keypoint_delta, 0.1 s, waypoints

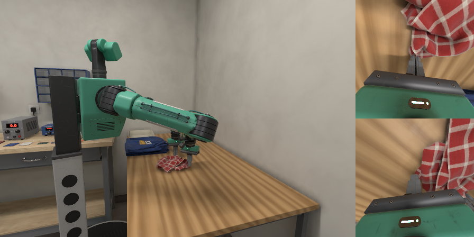R 79 444 1003, 0 100 0, -89 0 45, 0. L -13 445 1168, 0 100 0, -96 0 -28, 2. Base. Camera 477, 0 15 99, 100 -1 0

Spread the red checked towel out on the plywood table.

R506481497499500498499500498 L501480503496501499505501502 B500500500
